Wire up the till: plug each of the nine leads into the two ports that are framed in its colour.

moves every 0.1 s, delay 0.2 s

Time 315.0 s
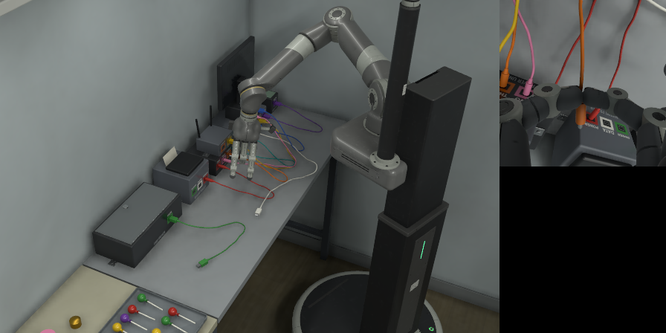C537 R494853733490599498493497400000t500488658i530597675m500509660r470608670e579744781

R494513521498514490500t500502499i500501500m500496498r500499500
R497511513498508493500i500505497m500497498r500503498
R499506506i500507496
Ri500508496r500501499
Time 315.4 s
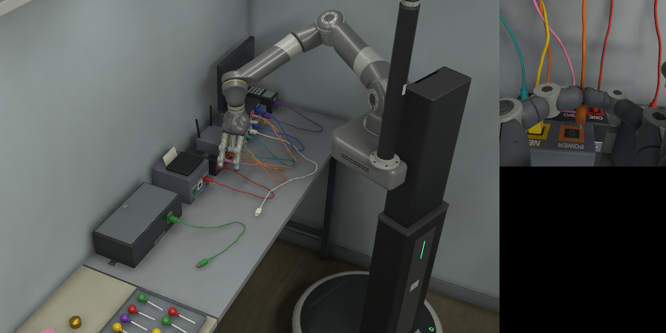C537 R492857747507600496461499408000t500488658i530596676m500509660r470606672e572748779

Ri500506497r500502498
Ri500504498
R499500500500500500500r500499500
R497500501500500499500
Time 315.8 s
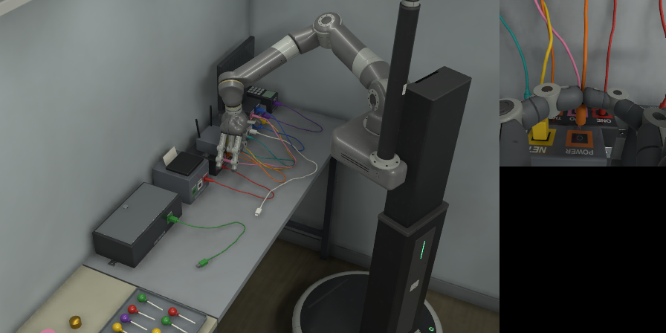C537 R492859749510599495458500409000t500488658i530604672m500509660r470608670e570749779

R495500502499499498500
R494500503499499497500
R494500503499499498500
R496500502
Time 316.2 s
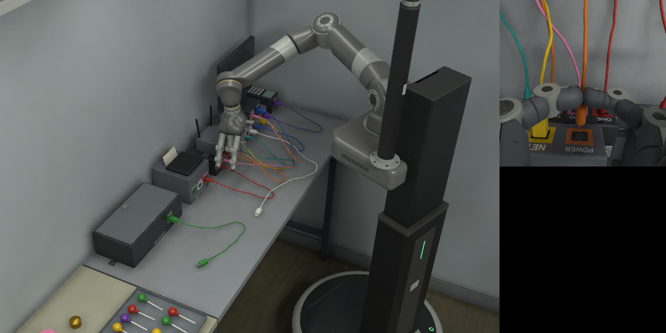C537 R490859749512599495459500409000t500488658i530606671m500509660r470607670e569750778

hold
hold
hold
R499500501
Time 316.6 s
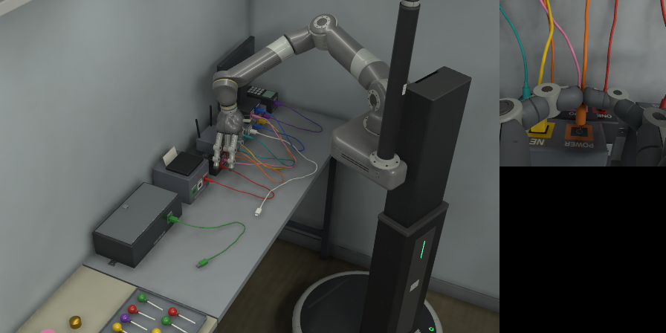C537 R489859750513599494460500408000t500488658i530606671m500509660r470607670e567750777

R498500502500500499500
R497500502
R496500502
R497500502
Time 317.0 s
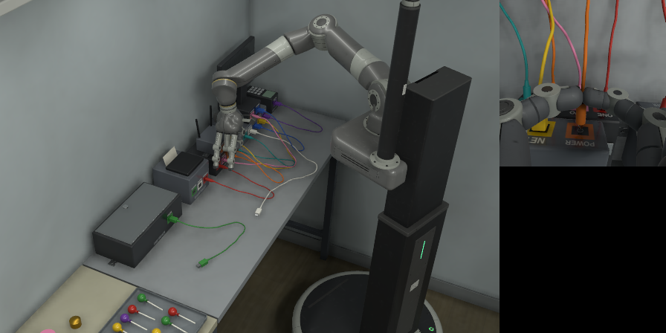C537 R488859751514599494460500408000t500488658i530606671m500509660r470607670e566750777

R497500502
Rm500496498r500499501
R498500501t500503498i500498501m500495497r500497502
Ri500495502m500494497r500494504
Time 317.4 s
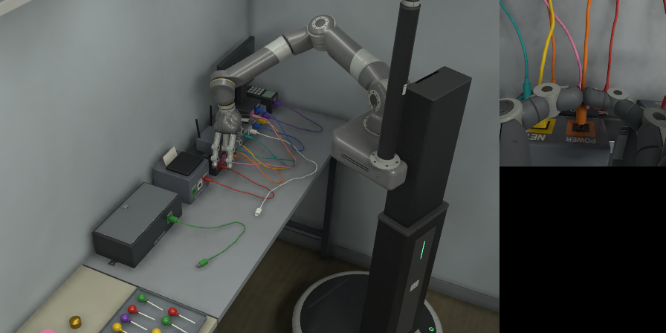C537 R487859751514599494460500408000t500488658i530606671m500509660r470607670e565750776

Rt500504498i500494503m500493497r500493504
R498500501501500501500i500493503m500493496r500494503
R498499500502500503500i500494503m500494497r500496502
R498499500502500505500t500503498i500496502r500496501
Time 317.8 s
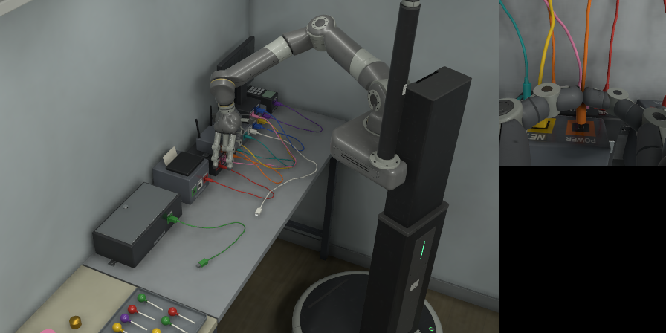C537 R487859751514599494460500409000t500488658i530601673m500509660r470601674e565750776

R498499500503500508500i500500501m500495497r500498501
R498499501505500511500i500503499r500501499e519498509
R496498501505500512500i500504498m500496497r500504498
R495498501504500511500i500504497r500505498
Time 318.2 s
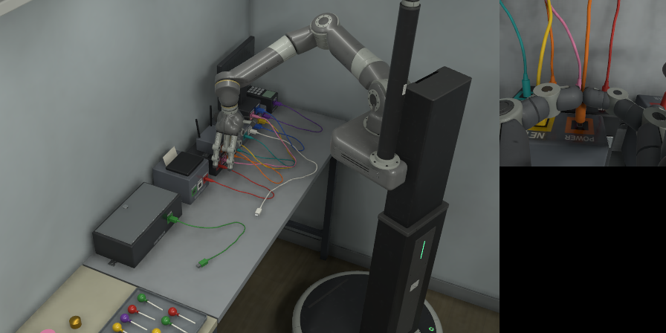C537 R487859751505600498459501409000t500488658i530597675m500509660r470597675e568749778

R492498503503500508500i500505497r500505498
R491498504502499505500i500505498m500495498r500504498
R490498504t500503498i500504498r500503498
R489497504
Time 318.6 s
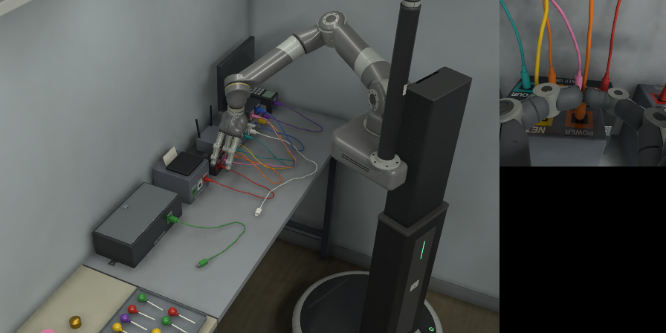C537 R486859751493600504459500409000t500488658i530603672m500510660r470603673e574749780

R489497504i500502499r500502498
Rr500502499
Rm500496498
Rr500502499
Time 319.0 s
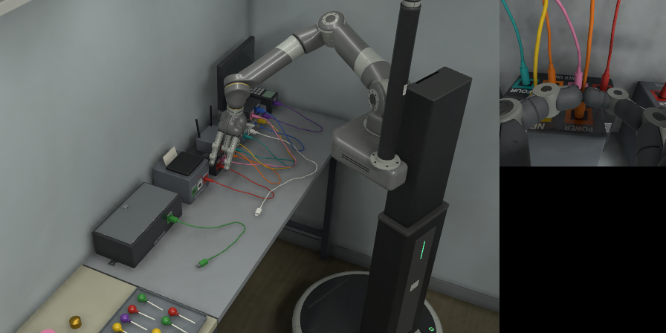C537 R484859752492600504459501409000t500487659i530606670m500509661r470605671e574749780

R493499503
R496499501
R500500500
R501500499
R501500500t500503498i500501499r500502499
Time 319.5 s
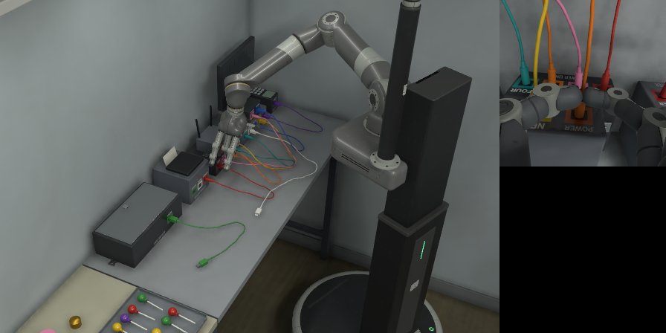C537 R484859752492600504460501408000t500487659i530607670m500509661r470606670e574748780

R501500500t500501498i500505496m500498498r500506497
Rt500498499i500512491m500503499r500512491
Rt500496499i500515489m500506499r500514489
Rt500495500r500512490
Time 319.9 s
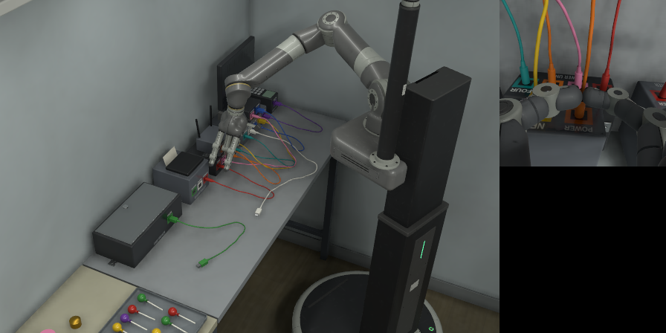C537 R485859751491600504460500408000t500487658i530610668m500510660r470611668e574748780

Ri500507494
Rt500496501m500502501
Rt500497500
hold
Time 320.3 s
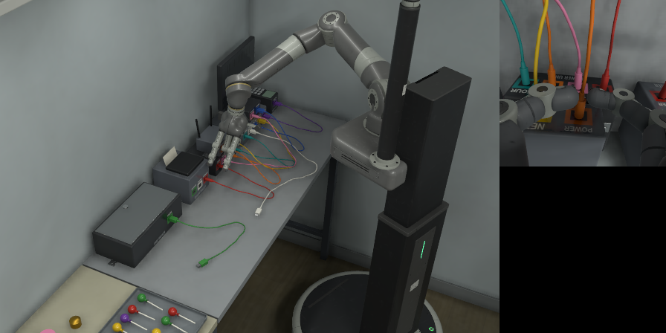C537 R485859751491600504460500408009t500483658i530623658m500515659r470624657e575748780

hold
Rt500498501
hold
Rt500499501
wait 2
R501498500
R502494499t500495501m500504500
R505488496500498500500t500493501m500507500e507495502
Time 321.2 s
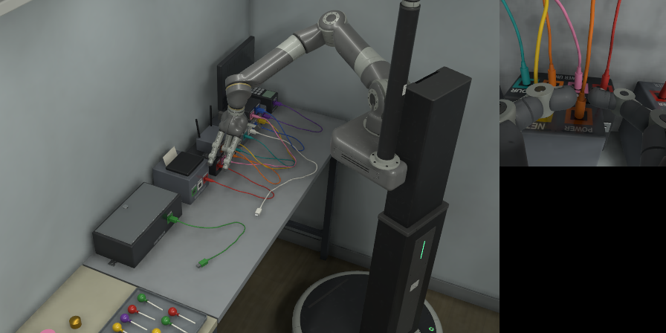C537 R485859751491599505460501408011t500481658i530625657m500516660r470625657e575748780

R509484491500495500500t500495500e509492502
R512485483499488501500
R516489475499480501500
R518494467499472501500
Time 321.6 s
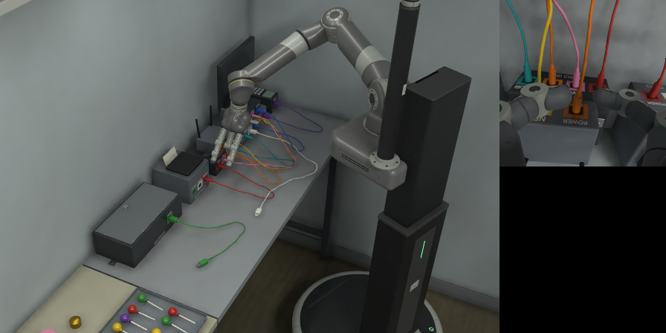C537 R488853749490599504465500406023t500476658i530625657m500522660r470625657e577745781

R519499462498466501500e506495501
R519501460498463500500e502500501
R519502461498463500500e498500499
R519506461498464500500e494501498
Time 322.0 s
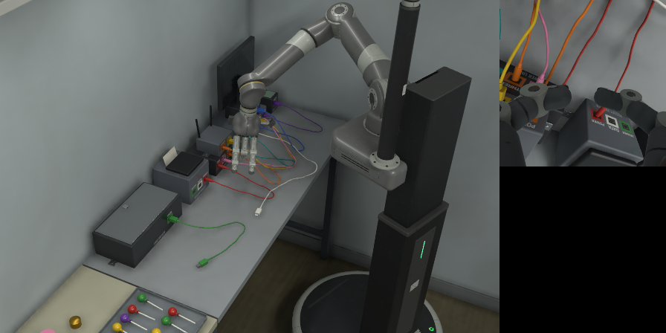C537 R496851734488599497510498401024t500476658i530625657m500523660r470625657e581741781

R518511460498464500500e489504497
R518517460497464499500e482509495
R518524461497464499500e478513494
R517527463498466499500e475514492
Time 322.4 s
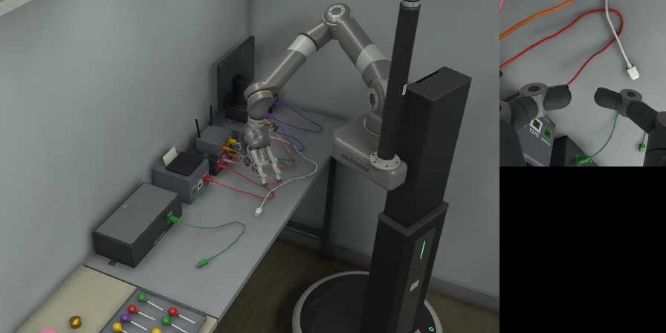C537 R504855716492599489562496421024t500476658i530625657m500523660r470625657e578741780

R515526467499470499500e473515490
R511519476499478499500
R507513485499487500500
R504506493499494500500
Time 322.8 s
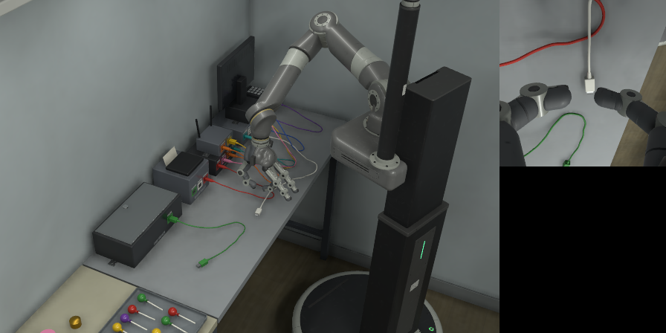C537 R511866700500599485591494460024t500476658i530625656m500523660r470625657e567747777

hold
R500500500
hold
R500500500
hold
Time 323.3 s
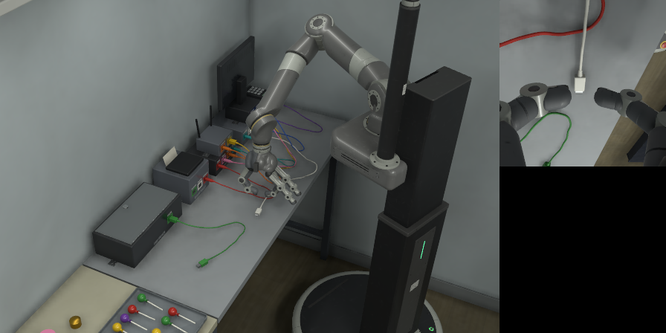C537 R512868697502599484594493468024t500476658i530625657m500523660r470625657e563749775

R500502500t500506500m500495500
R500508500
R500515499m500495500
R500520498501501500500t500501499i500499501m500498499r500499501
R500521499t500502498i500496504m500495497r500495505e493515498
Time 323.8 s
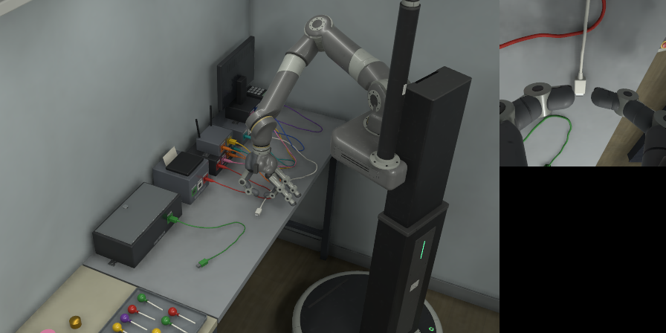C537 R512871697502599484594493467016t500480658i530625656m500519660r470625657e563750775

R500519500t500499500i500500501m500499500r500500501e496516499
R500515500t500500499i500498502m500497499r500498501
R500512500t500499501i500501499m500500501r500502498
R500508500500500500500t500502500i500499500m500497499r500501499
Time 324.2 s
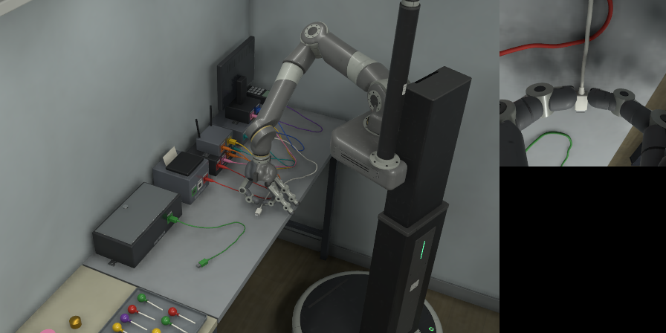C537 R512880697502599485594493466011t500481657i530624658m500515659r470623659e560756774

R501505500t500501501i500505496m500501501
R500503500r500505496
Ri500503497m500502501
Ri500503497r500503497
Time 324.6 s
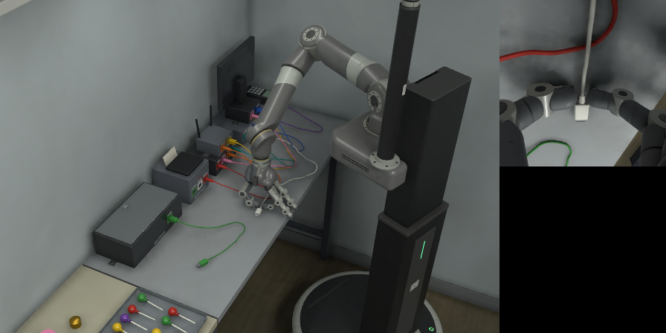C537 R512883697502599485594493466009t500482657i530621660m500514659r470621661e559759774

Rt500503501m500496501
Rt500504501
Rt500504501m500495500
Rt500504500m500494499
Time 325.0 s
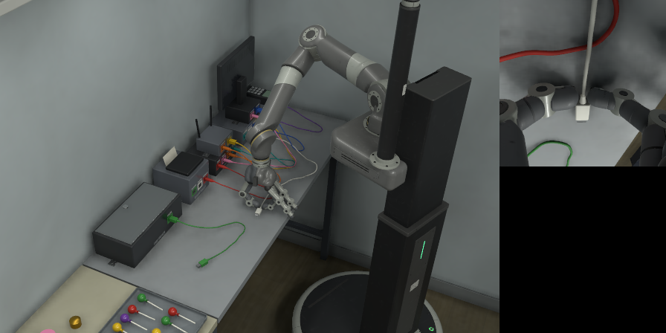C537 R512883697502599485594493466007t500484657i530621660m500514660r470624657e559759773

R501501500t500504500m500494499
hold
Rt500500499i500503497m500497498
Rt500502498i500501499m500494496r500495504
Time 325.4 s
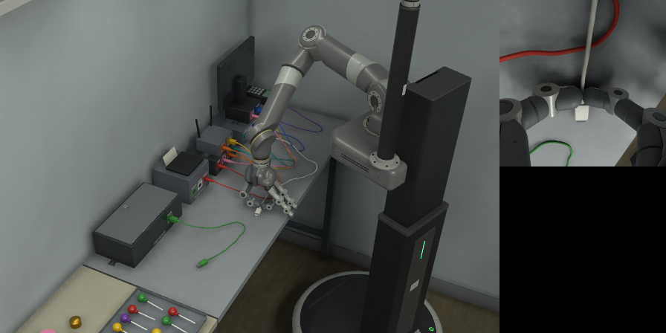C537 R512883697502599485594493466000t500487658i530621660m500510661r470624657e559759773

R501500500t500503498i500498502r500493506
R501495500i500497502m500494497r500492506
R500490500i500497502r500492506
R500487500t500502499i500497503r500492506
R500488500i500493505m500496498r500493505
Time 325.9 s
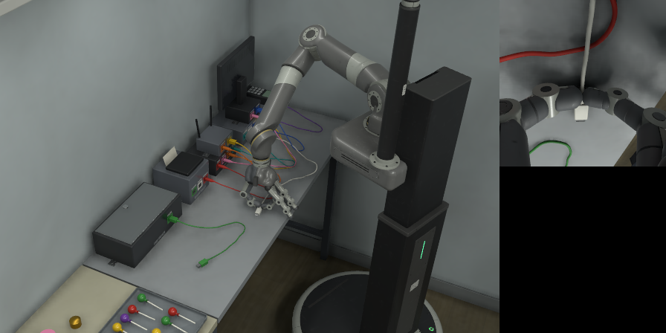C537 R512882697502599485594493466000t500487657i530618663m500509660r470618662e559758774

R500493500r500494504e503497502
Re502503501
Ri500497502
hold
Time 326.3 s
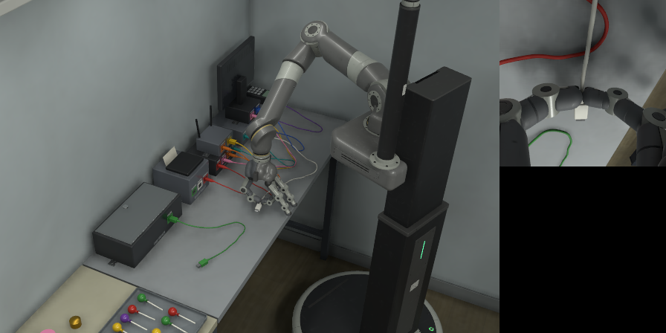C537 R512878697502599485594493466000t500487657i530612667m500509660r470609669e560755774

R500498500
R498494501498503501500
R495489502495507502500i500499500
R491482504493513503500
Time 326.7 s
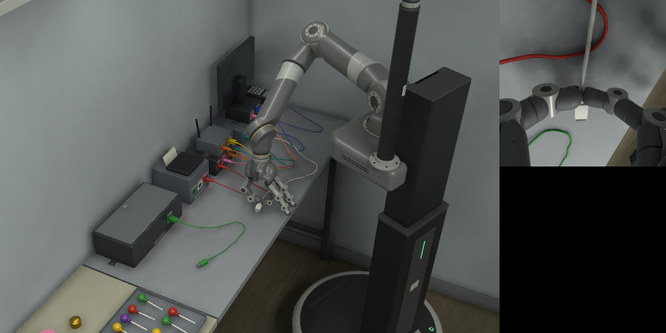C537 R512877697502599485594493466000t500487657i530609669m500509660r470608670e560756774

R487477505491519504500i500499500
R483477505491526506500m500495497e535510517
R481481505493530506500t500503499i500498502r500497501e529512514
R478487504496532505500i500496502m500494497r500496502e515513507
